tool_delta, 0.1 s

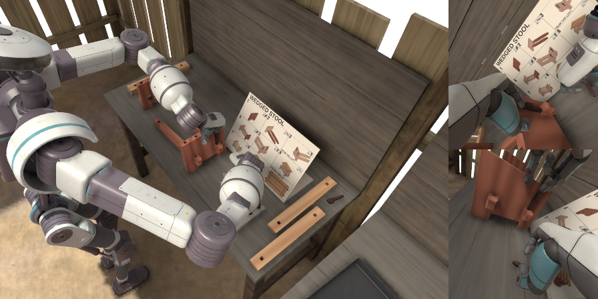R 51 1286 851, -1 100 -1, -20 0 98, 12, tips 24 36 134, 26 81 136, 9 54 93. L -58 1141 972, -16 95 25, -79 2 -61, 16, tips 22 -33 153, 23 -84 155, 9 -54 93. Base. Camera 1323, 0 79 61, 100 0 0

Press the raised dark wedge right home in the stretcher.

R498501500500500500501t500500500i500499500m500500500 L502501515497499501499t499501500i501501500m500500500 B500500500
